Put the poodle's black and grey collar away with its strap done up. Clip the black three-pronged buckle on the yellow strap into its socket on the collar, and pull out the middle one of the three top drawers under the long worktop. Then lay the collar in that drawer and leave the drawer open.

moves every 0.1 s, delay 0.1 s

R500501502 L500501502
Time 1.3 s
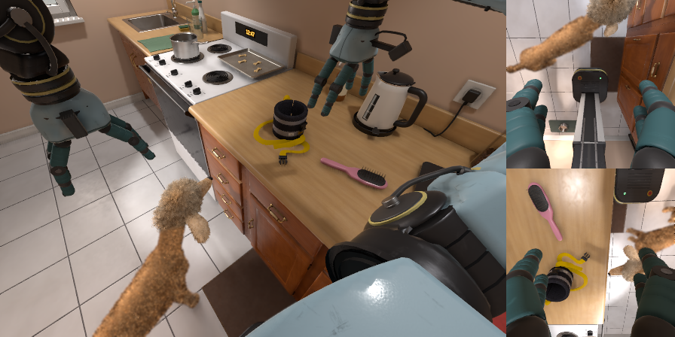C548 R548557358500600500421500439112t519434631i519566631m481566631r481434631e595514300 L437566316500600500579500561112t519566631i519434631m481434631r481566631e409524247

R499502502500501500500 L499501501
R504506509500504502500e503506503
R512515521501509504500e507518508
R518528534501515507500e510532516
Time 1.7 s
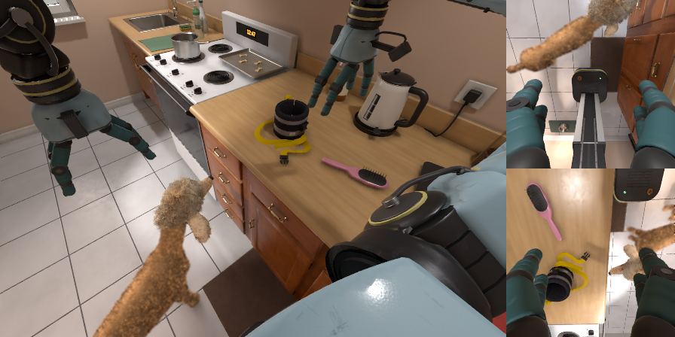C548 R548558359499600500419499441112t519434631i519566631m481566631r481434631e596515300 L437566315500600501579500561112t519566631i519434631m481434631r481566631e409524247

R520543544501520508500e510545523 L502501503
R517559551500525508500e507556529
R509575553498527506500e499565535
R496589552497528504500e490570538 L499501502
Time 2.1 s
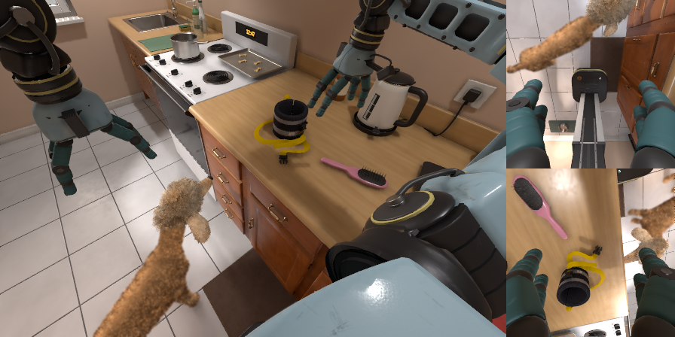C548 R554573373489599502408491462112t519434631i519566631m481566631r481434631e599529307 L437566316500600501579500561112t519566631i519434631m481434631r481566631e409524247

R481598547496526501500e478572539 L499501502
R467599539497522497500e467566537
R456593530498518494500e458558534
R450580522499513492500e454547529
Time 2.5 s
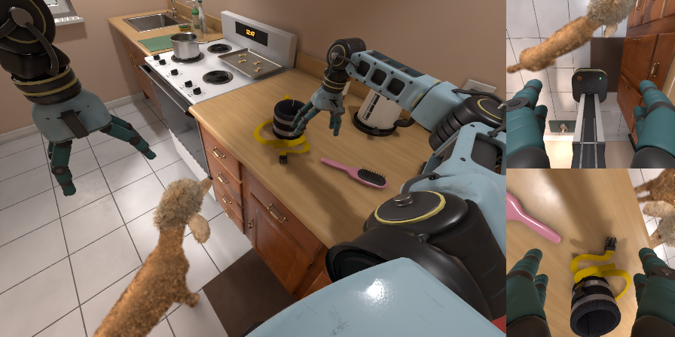C548 R546609389490599499401490494112t519434631i519566631m481566631r481434631e588558324 L437566315500600501579500561112t519566631i519434631m481434631r481566631e408524246

R451564516501509492500
R458547511502506493500
R469531507503503495500
R482517504
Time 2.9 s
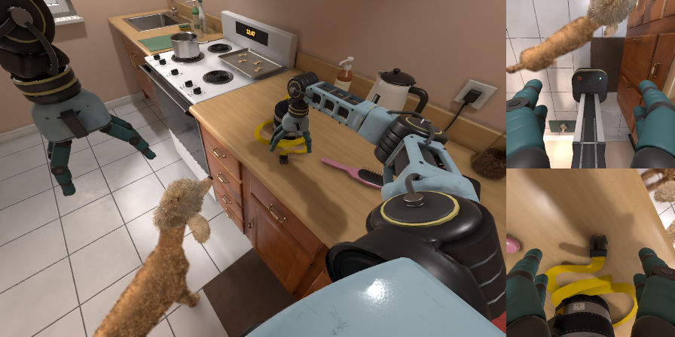C548 R533626393497600500400497502112t519434631i519566631m481566631r481434631e577568329 L437566315500600500579500561112t519566631i519434631m481434631r481566631e409524246

hold
hold
hold
hold
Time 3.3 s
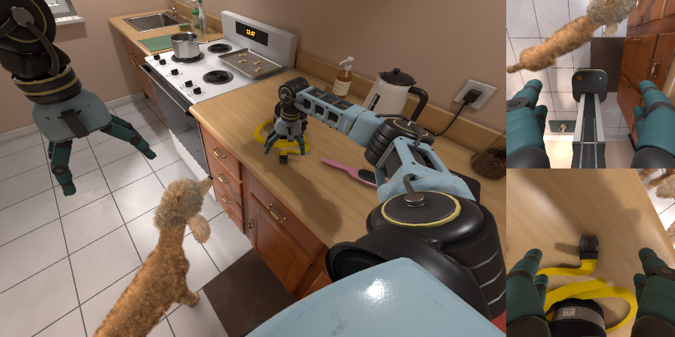C548 R529629394499600501400499502112t519434631i519566631m481566631r481434631e573570331 L437566315500600500579500561112t519566631i519434631m481434631r481566631e409524247

L500501501
hold
R501502502
R501503502
hold
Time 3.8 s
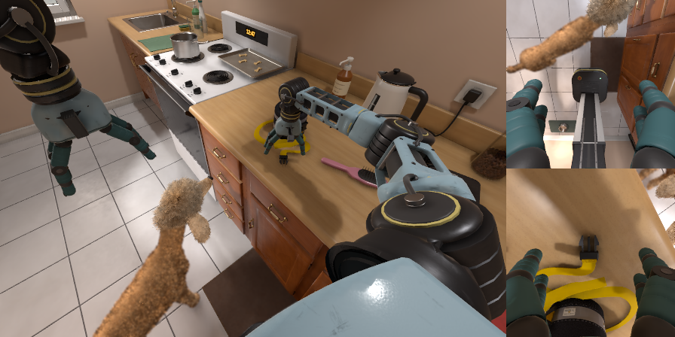C548 R529629394499600501400499502112t519434631i519566631m481566631r481434631e573570331 L437566315500600500579500561112t519566631i519434631m481434631r481566631e409524247

hold
hold
R501501501t500506500i500500499m500500499r500500499
Rt500513502i500493502m500493502r500507502
Rt500517503i500489503m500489503r500511503
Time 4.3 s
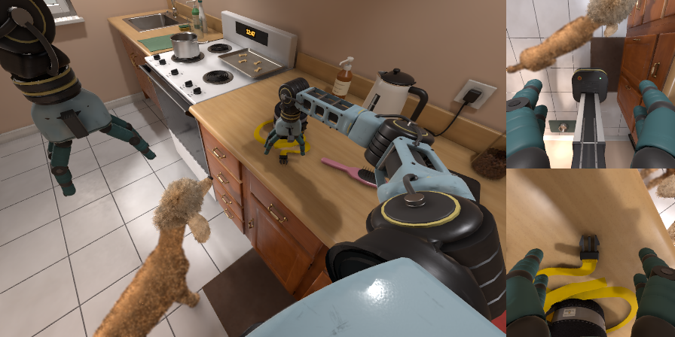C548 R529629394499600501400499502109t519440632i519565631m481565631r481435631e573570331 L437566315500600500579500561112t519566631i519434631m481434631r481566631e409524247

Rt500518501i500488503m500488503r500512503
Rt500516500i500490502m500490502r500510502
Rt500513498i500493501m500493501r500507501
Rt500509498i500494500m500494500r500506500
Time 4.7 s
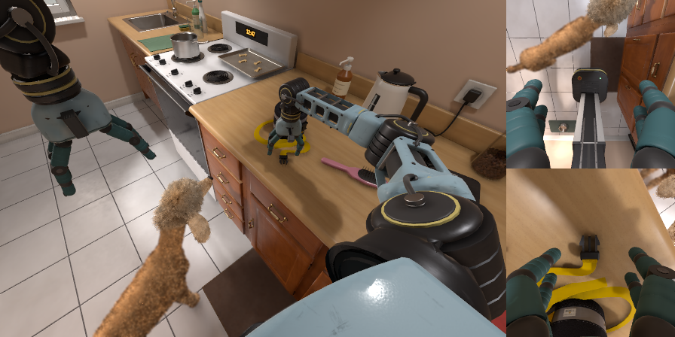C548 R529629394499600501400499502079t519458633i519553634m481553634r481447634e573570331 L437566315500600500579500561112t519566631i519434631m481434631r481566631e409524247

Ri500494500m500494500r500506500
Ri500495500m500495500r500506500
Ri500494499m500494499r500506499
Ri500495499m500495499r500505499
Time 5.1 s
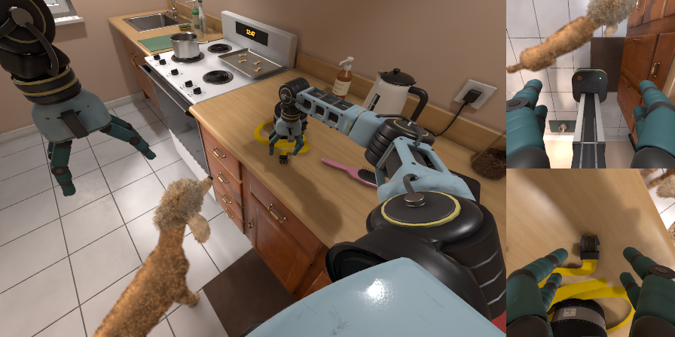C548 R530629394499600501400499502066t519465631i519547634m481547634r481453634e573570331 L437566315500600500579500561112t519566631i519434631m481434631r481566631e409524247

Ri500495499m500495499r500505499
Ri500494499m500494499r500506499
R501502501t500504500i500503498m500503498r500497498
R501507502500500499500i500495498m500495498r500505498
R501513502499500499500t500503500i500492499m500492499r500508499
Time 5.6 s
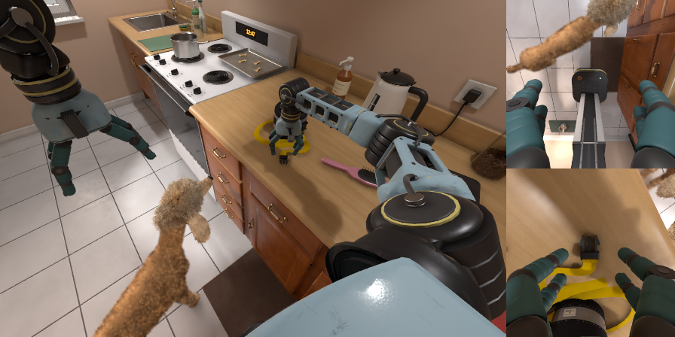C548 R530629394499600501400499502059t519467631i519542632m481542632r481458632e573570331 L437566315500600500579500561112t519566631i519434631m481434631r481566631e409524247

R501520503r500510499
R500523502499500499500t500504499i500497499m500497499r500503499
R501522502t500513497i500484497m500484497r500516497
R500517501t500503499i500494499m500494499r500506499
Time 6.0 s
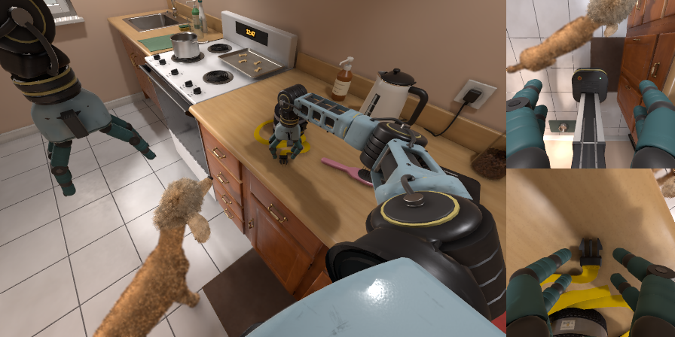C548 R530636394500600500400500502043t519473630i519533631m481533631r481468631e571573331 L437566315500600500579500561112t519566631i519434631m481434631r481566631e409524247

R501511501t500496501i500498500m500498500r500501500
Ri500504501m500504501
Rr500496501
hold
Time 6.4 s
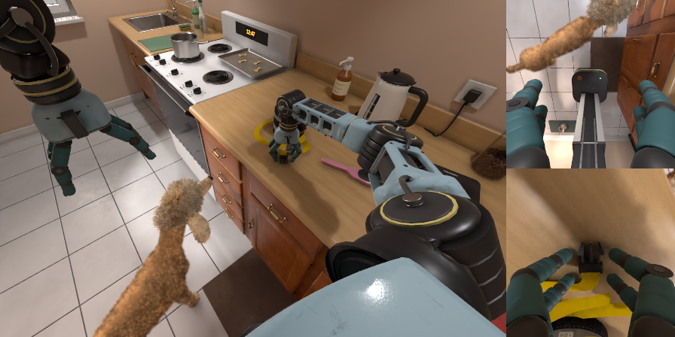C548 R530639394501600500400501502045t519469631i519531631m481531631r481469631e571574331 L437566315500600500579500561112t519566631i519434631m481434631r481566631e409524247

hold
Rm500492500r500508500
Rm500492502r500508502
Rm500492501r500508501
Rm500491501r500509501
Rm500489499r500510499
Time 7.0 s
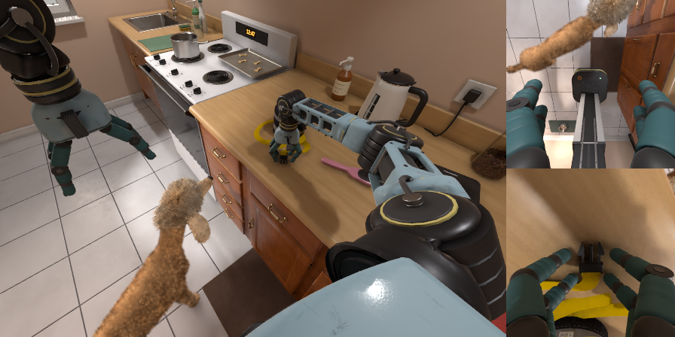C548 R530639394501600501400501502045t519469631i519531631m481523632r481477632e571574331 L437566315500600500579500561112t519566631i519434631m481434631r481566631e409524247

Rm500489499r500511499
Rm500489498r500511498
Rm500491498r500510498
hold
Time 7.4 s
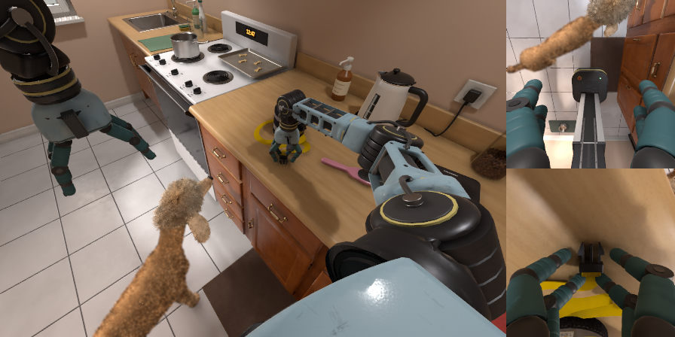C548 R530639394501600501400501502045t519469631i519531631m481512631r481487631e571574331 L437566315500600500579500561112t519566631i519434631m481434631r481566631e409524247

hold
hold
R500501501502499501500
R500501501506497501500
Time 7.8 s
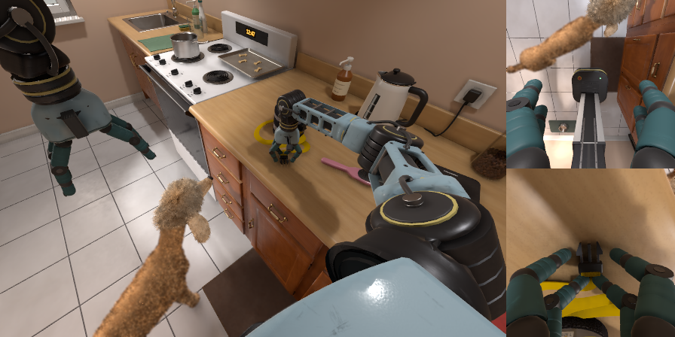C548 R530639394501600501400501502045t519469631i519531631m481510631r481491631e571574331 L437566315500600500579500561112t519566631i519434631m481434631r481566631e409524247

R500500499511494502500
R500499498515492503500
R500499496517490504500
R500499496519489504500
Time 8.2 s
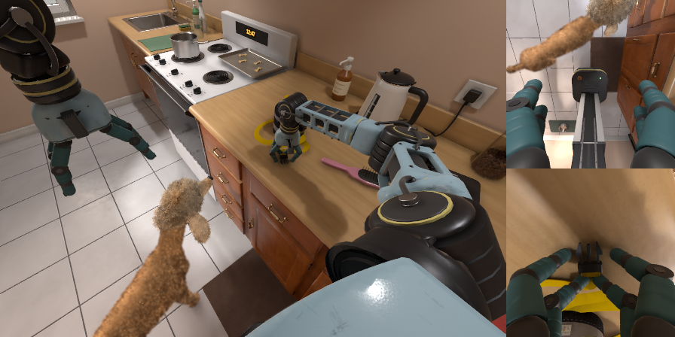C548 R530638394498599514400499495045t519469631i519531631m481510631r481491631e579571327 L437566315500600500579500561112t519566631i519434631m481434631r481566631e409524247

R500499496519488504500
R499500497519488504500
R499500497519488504500
R499500497519489504500
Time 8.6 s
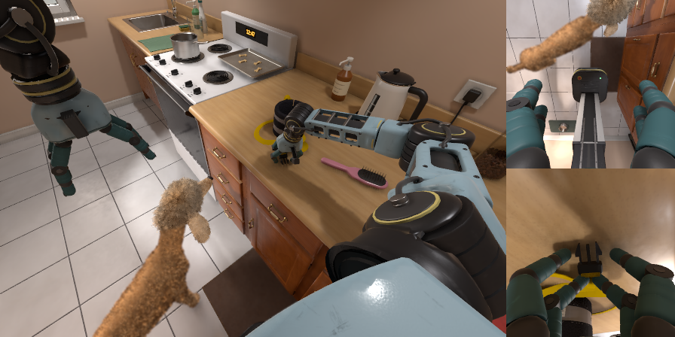C548 R529637393491593536402497481045t519469631i519531631m481510631r481490631e589564323 L437566315500600500579500561112t519566631i519434631m481434631r481566631e409524247

R500501497519489504500
R500501497518489504500
R500501498515491503500
R499501499510493503500
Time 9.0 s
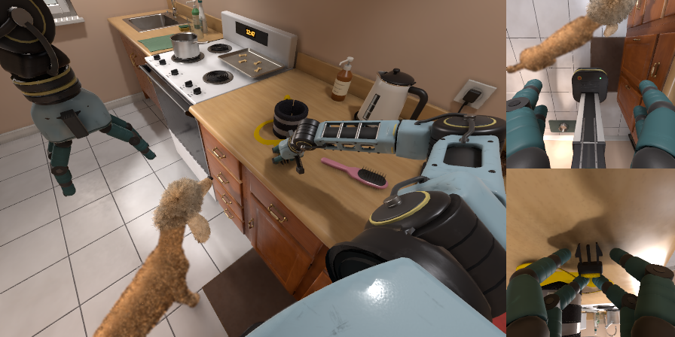C548 R529636392481582554405499468045t519469631i519531631m481510631r481490631e593558319 L437566315500600500579500561112t519566631i519434631m481434631r481566631e409524247

R499501500506496502500
hold
hold
hold
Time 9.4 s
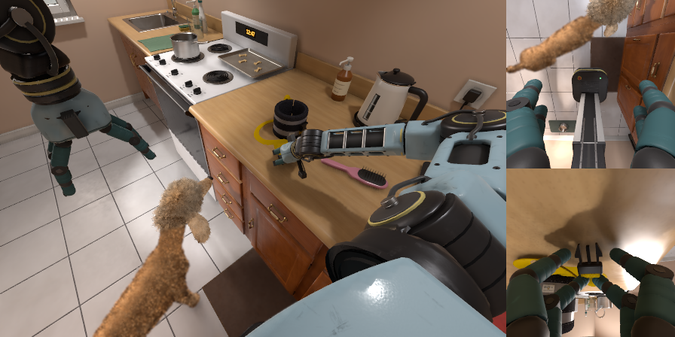C548 R528636391477577559407500463045t519469631i519531631m481510631r481490631e594557319 L437566315500600500579500561112t519566631i519434631m481434631r481566631e409524247

hold
Rt500510500i500490500
hold
hold
hold
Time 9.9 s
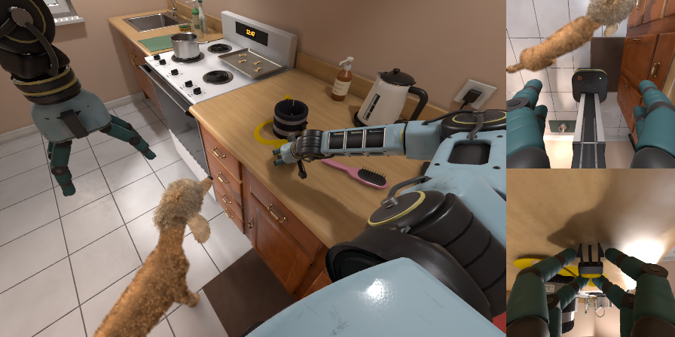C548 R528636391477577559407500463030t519477632i519523631m481510631r481490631e594557319 L437566315500600500579500561112t519566631i519434631m481434631r481566631e409524247

Rt500503499i500496499
Rt500505499i500494499
Rt500506498i500493498
Rt500507498i500491498
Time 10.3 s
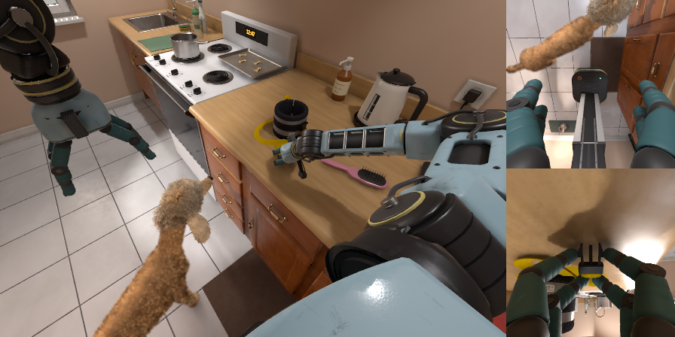C548 R528636391477577559407500463029t519478631i519523631m481510631r481490631e594557319 L437566315500600500579500561112t519566631i519434631m481434631r481566631e409524247

Rt500507498i500490498
Ri500488497
hold
hold
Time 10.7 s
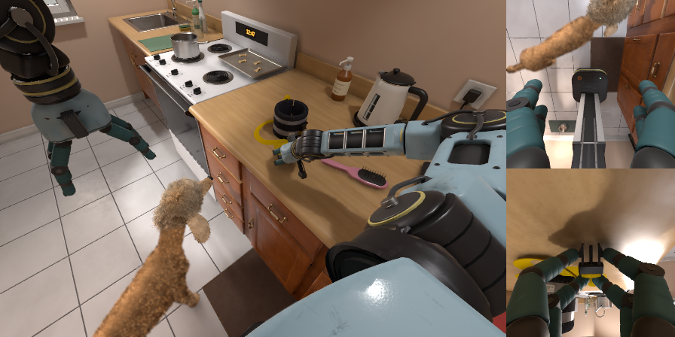C548 R528636391477577559407500463026t519479631i519522631m481510631r481490631e594557319 L437566315500600500579500561112t519566631i519434631m481434631r481566631e409524247

hold
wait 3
Re500502498
Re501505497
Re502510496
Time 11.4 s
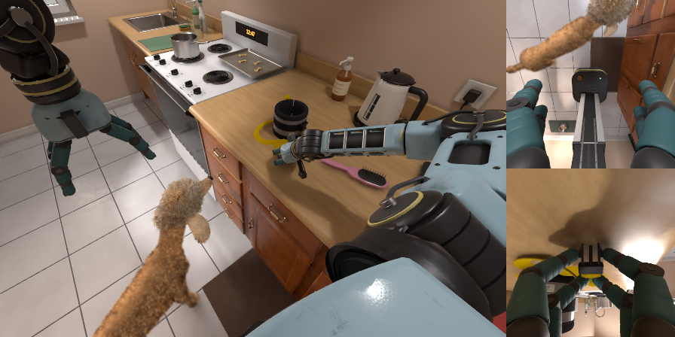C548 R528636391477577559407500463026t519479631i519522631m481510631r481490631e594557319 L437566315500600500579500561112t519566631i519434631m481434631r481566631e409524247

hold
Re504516492
R500501502e504523490
Re505534484
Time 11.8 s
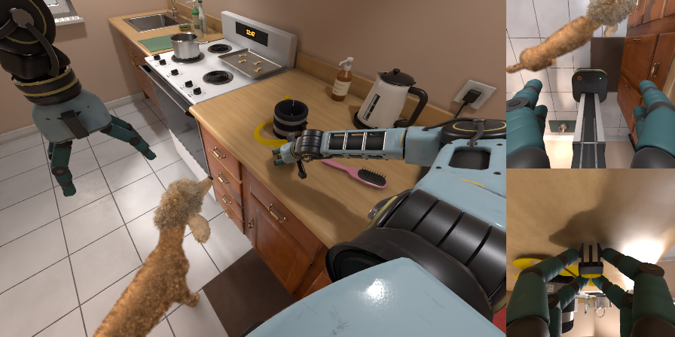C548 R528636391477577559407500463026t519479631i519521631m481510631r481490631e596562316 L437566315500600500579500561112t519566631i519434631m481434631r481566631e409524247

Rt500500501i500500499e503543479
Ri500499499e499551475
Re493556473
R501500501t500502499i500496499e490551474
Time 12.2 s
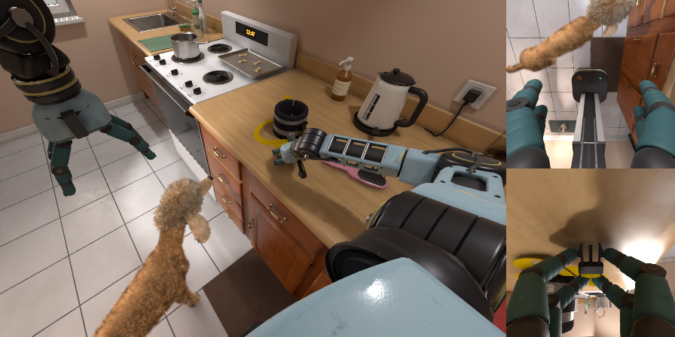C548 R528636391477577559407500463030t519477632i519523631m481510631r481490631e596573311 L437566315500600500579500561112t519566631i519434631m481434631r481566631e409524247

R501494502503499501500t500504498i500494499e495532479
R503486503506496503500t500505497i500492499e503511484
R509475508510493506500
R516468514513490509500
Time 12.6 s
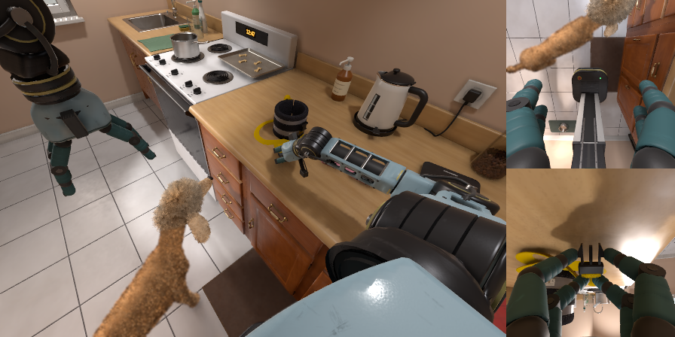C548 R529631392472573562408499460028t519478630i519522632m481510631r481490631e596585302 L437566315500600500579500561112t519566631i519434631m481434631r481566631e409524247

R525465522516488510500
R532466528517488510500t500501502i500498499
R536467531518488510500t500502502i500497498
R537468534518489510500t500503502i500495497
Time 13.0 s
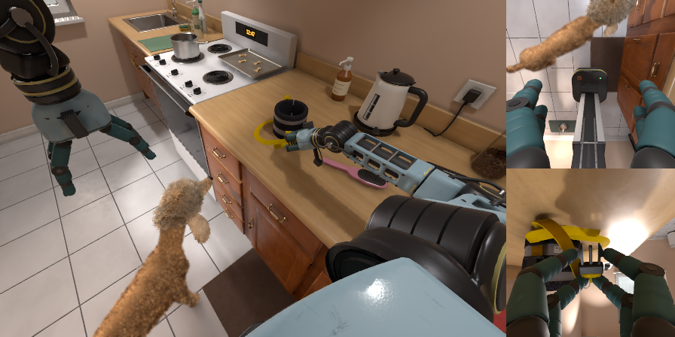C548 R537620399457559568415497448029t519477631i519523632m481510631r481490631e600581298 L437566315500600500579500561112t519566631i519434631m481434631r481566631e409524247

R538472536518493510500t500505501i500493497
R536478538518498510500t500506499i500492498
R531490538517505510500t500507496i500491498e482532501
R526500537516510509500e477534504
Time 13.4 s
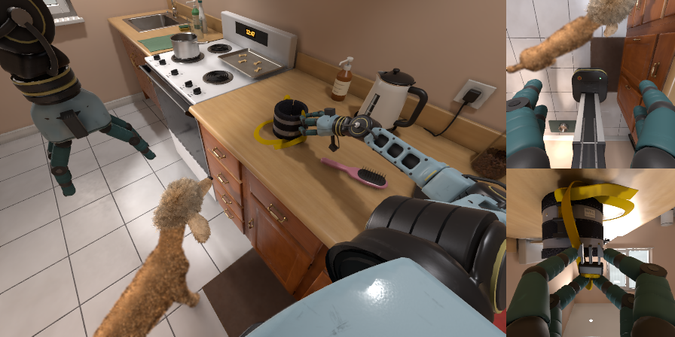C548 R549610411445538575419499441028t519478633i519522630m481510631r481490631e601580297 L437566315500600501579500561112t519566631i519434631m481434631r481566631e408524247

R523507536514513508500e472534506
R517509530512515506500e472531505
R504507516508516504500e494507501
R490504501506515502500e522468504
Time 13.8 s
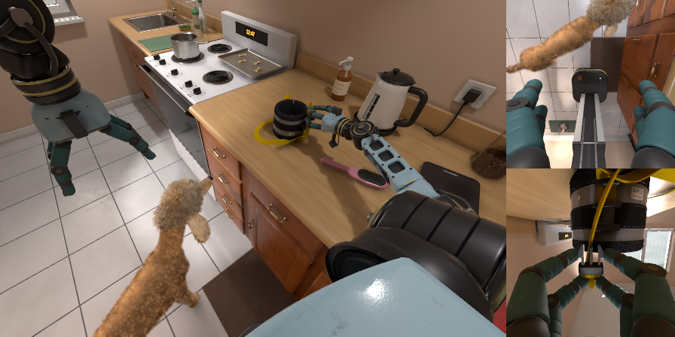C548 R557611422455520587411500454027t519479631i519522631m481510631r481490631e592592299 L437566315500600501579500561112t519566631i519434631m481434631r481566631e409524247

R482501491504512502500e536437514
R482504488502509502500e529429522
R489507492e514449520
Re504475511
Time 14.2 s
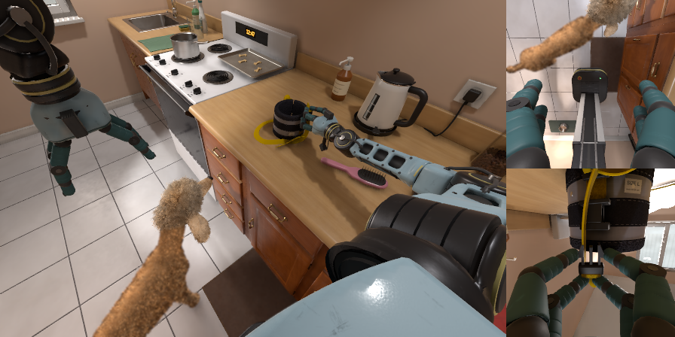C548 R552610420468515593405499467027t519479631i519522631m481510631r481490631e599578303 L437566315500600501579500561112t519566631i519434631m481434631r481566631e408524247

hold
hold
R501502502
R501501503500499500500
R502501504501497500500
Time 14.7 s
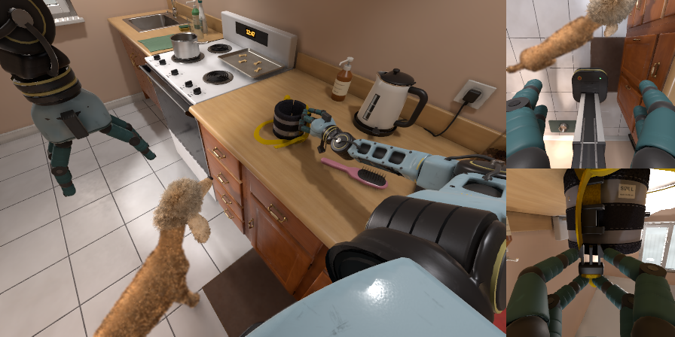C548 R552611419469515594405499469027t519479631i519522631m481510631r481490631e600573305 L437566315500600500579500561112t519566631i519434631m481434631r481566631e409524247

R506502507502495500500e498514494
R510503509503492500500e499495505
R510504510503488501500
R509504511504484502500
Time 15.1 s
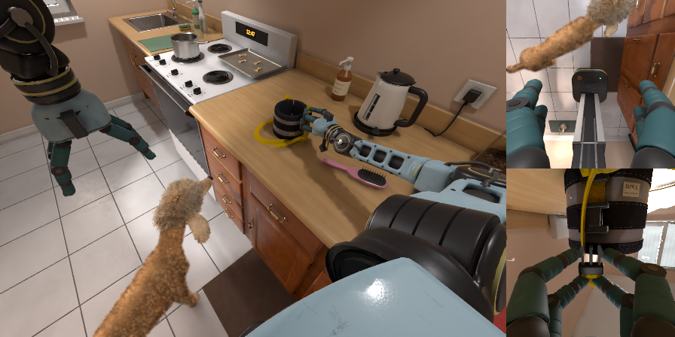C548 R554611421463513592407500463027t519479631i519522631m481510631r481490631e600571307 L437566315500600501579500561112t519566631i519434631m481434631r481566631e409524247

R511502513504481503500
R515500515505481503500
R516502515504480503500
R511506513502482503500
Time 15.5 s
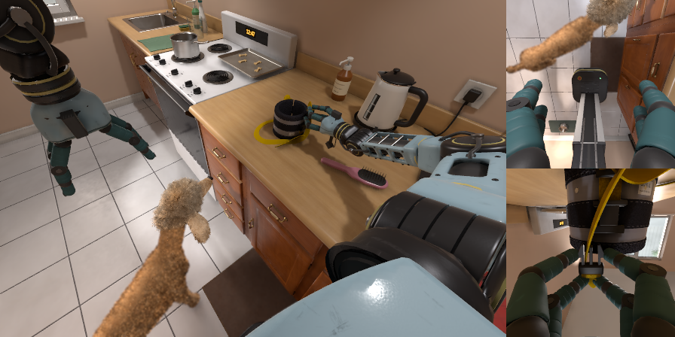C548 R557610424446506584416501446027t519479631i519522631m481510631r481490631e596566314 L437566315500600501579500561112t519566631i519434631m481434631r481566631e409524246

R506507511501486502500
R502505508500491501500
hold
hold
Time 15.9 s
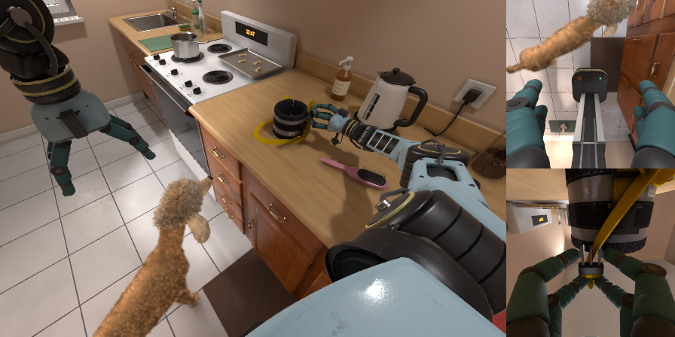C548 R559611426431503572428500431027t519479631i519522631m481510631r481490631e585576320 L437566315500600501579500561112t519566631i519434631m481434631r481566631e408524246

hold
hold
hold
hold
R501502503
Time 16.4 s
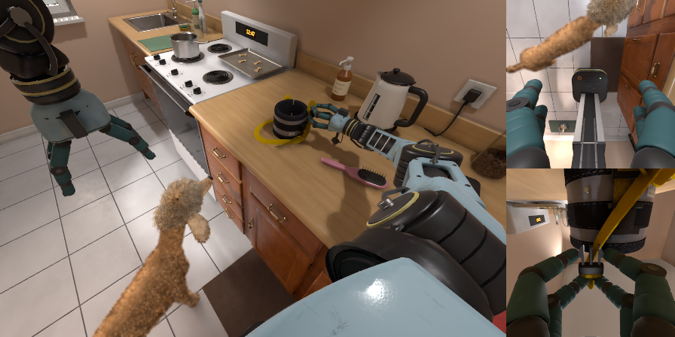C548 R559611426431503572428500431027t519479631i519522631m481510631r481490631e585576320 L437566315500600500579500561112t519566631i519434631m481434631r481566631e408524246

R501503504
hold
hold
hold
hold
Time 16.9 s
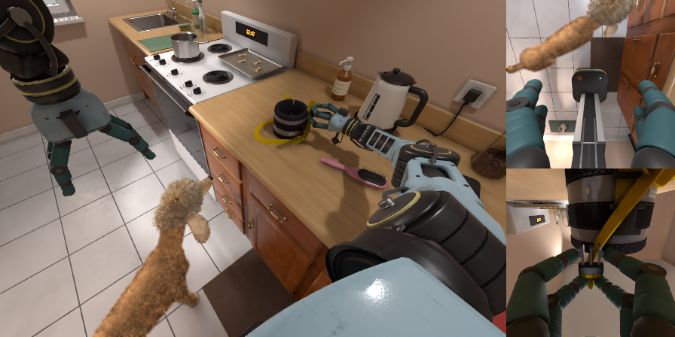C548 R559611427431503572428500431027t519479631i519522631m481510631r481490631e585577321 L437566315500600500579500561112t519566631i519434631m481434631r481566631e409524246

R498502500501502501500
R494503497502504502500e514490491
R490503493502507502500
R488504490502507502500
R486505490502506502500
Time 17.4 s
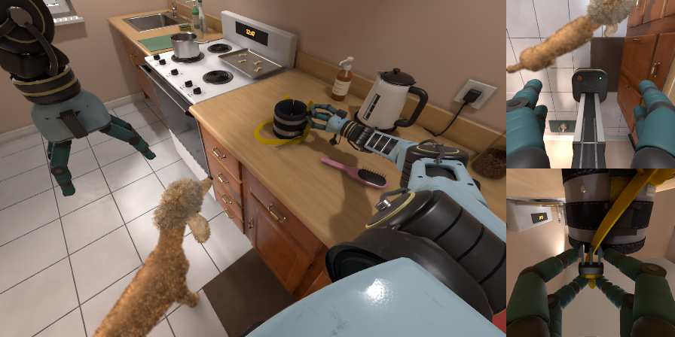C548 R558611425434500575425500434027t519479631i519522631m481510631r481490631e588575319 L437566315500600500579500561112t519566631i519434631m481434631r481566631e409524246

R486506491502504502500
R488506495502502502500
R492506497502501502500t500500501i500499500
R495505500i500498501
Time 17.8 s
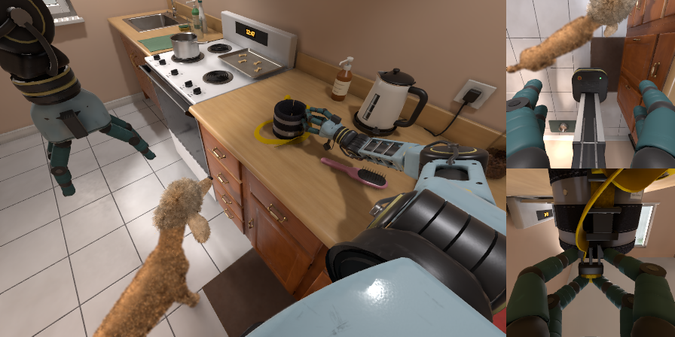C548 R553613422439497579421500439027t519479631i519522631m481510631r481490631e592573316 L437566315500600500579500561112t519566631i519434631m481434631r481566631e408524247

hold
Rt500505499i500496501
Rt500508498r500506498
Rt500510497i500495500r500509497
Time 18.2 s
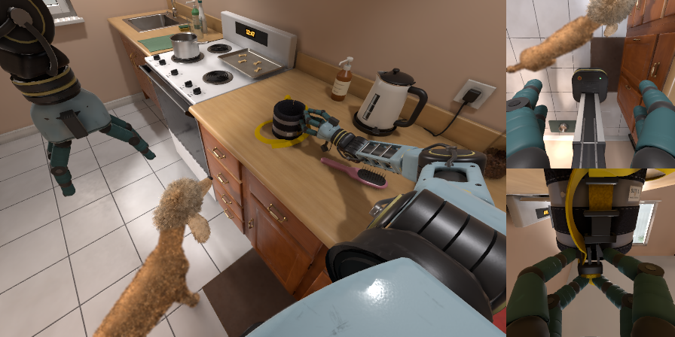C548 R552613421439495579421500439029t518476632i519522632m481510631r481490631e592574316 L436566315500600500579500561112t519566631i519434631m481434631r481566631e408524247

hold
R501502502498500499500
R502501502495501498500t501500500i500499498r500502499
R503499502491502496500i500500498
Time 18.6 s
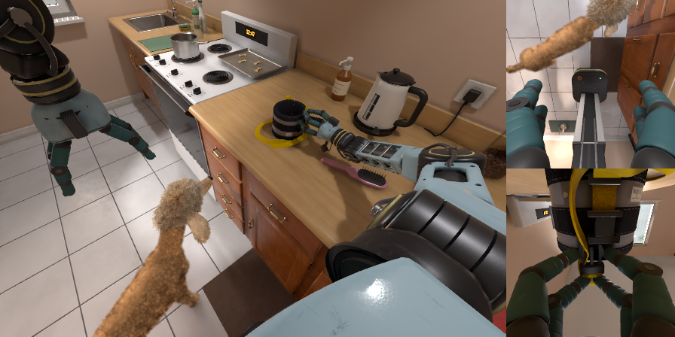C548 R552613421439496579421500439028t518479631i519523633m481511631r481492631e592574315 L436566315500600500579500561112t519566631i519434631m481434631r481566631e408524247

R503498501488504495500i500501498
R500497500488508495500i500499498r500502499
R495499498491512497500t499501499i500496497
R491500497494516498500t498502499i500492497
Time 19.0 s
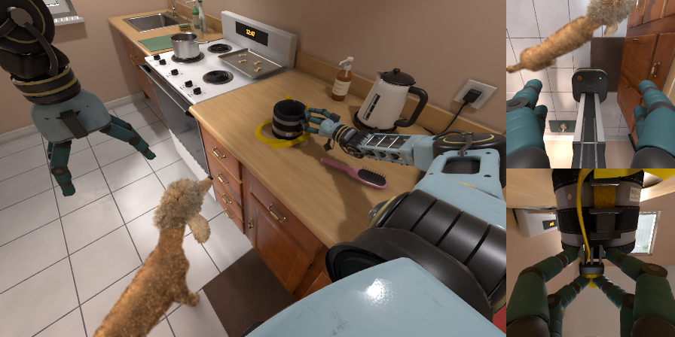C548 R553612421444509583417497445031t519478631i519525631m481510631r481491631e596561316 L437566315500600500579500561112t519566631i519434631m481434631r481566631e408524247

R491502496497517499500t498503499i500490498
R494502497498515500500t498504499i500489499
R497503498499511500500t499505499i500492500
Rt501507499i500492501r500504498
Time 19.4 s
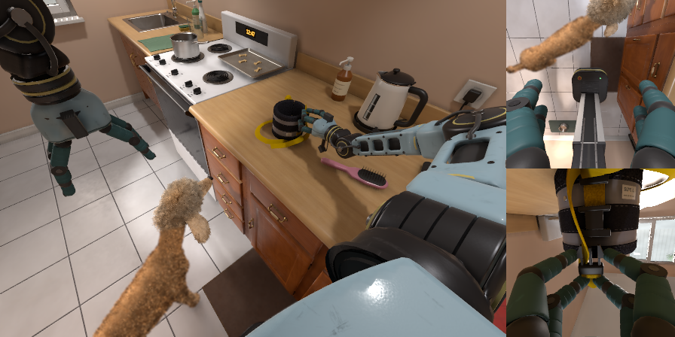C548 R550612419461513591408496461028t517477631i519521631m481510631r481491631e595554318 L437566315500600500579500561112t519566631i519434631m481434631r481566631e409524247

R500502502t503508499r500506498
hold
hold
hold
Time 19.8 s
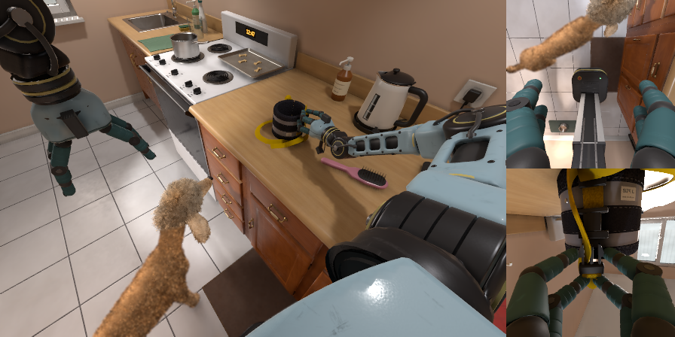C548 R550612419464513592407496464027t519480631i519523633m481510631r481492631e595555318 L437566315500600500579500561112t519566631i519434631m481434631r481566631e409524247

hold
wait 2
R500502501
hold
hold
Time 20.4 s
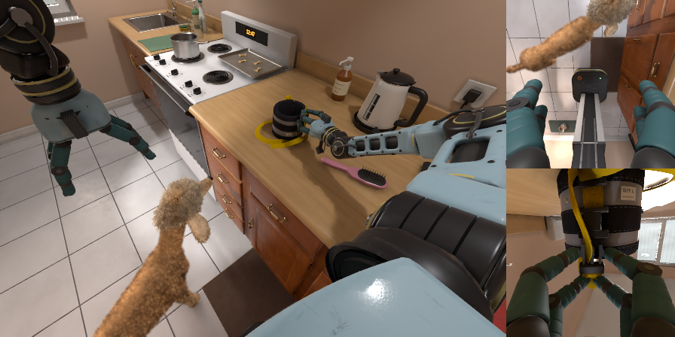C548 R550612419464513592407496464027t520480631i519523633m481510631r481492631e595555318 L437566315500600500579500561112t519566631i519434631m481434631r481566631e409524247

R500502502
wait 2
R503500501499500499500
R505499500498500498500
R508498499497499497500
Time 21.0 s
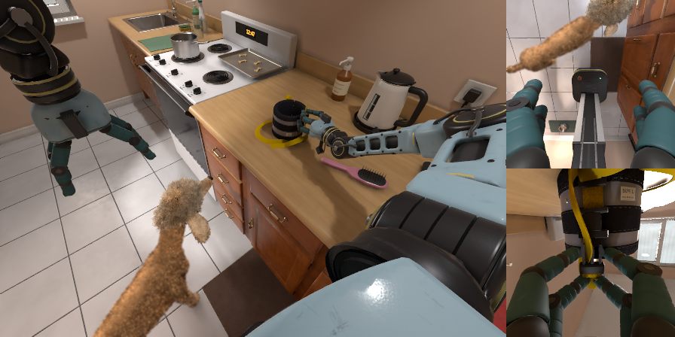C548 R550612419464514592407496464027t520480631i519523633m481510631r481492631e595554318 L437566315500600500579500561112t519566631i519434631m481434631r481566631e409524247

R510498498497498496500
R510498498497498496500
R509499498
R506499500498499498500
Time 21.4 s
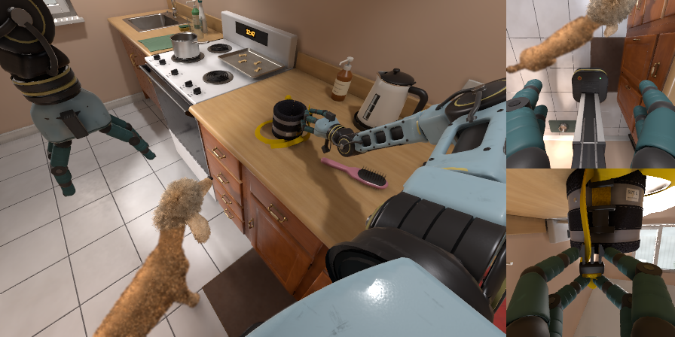C548 R553611417463519591407499462027t520480631i519523633m481510631r481492631e593546320 L437566315500600500579500561112t519566631i519434631m481434631r481566631e409524247

hold
R501501502
hold
hold
Rt500493500i500506498r500502499
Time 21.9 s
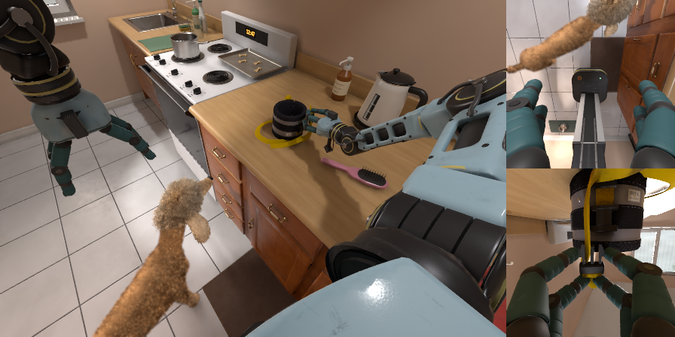C548 R554610417462520590408500461027t520480631i519523633m481510631r481492631e592542321 L437566315500600500579500561112t519566631i519434631m481434631r481566631e409524247

Rt500489500
Rt500486499i500506498
Rt500495500i500501498
Rt500504500i500497499
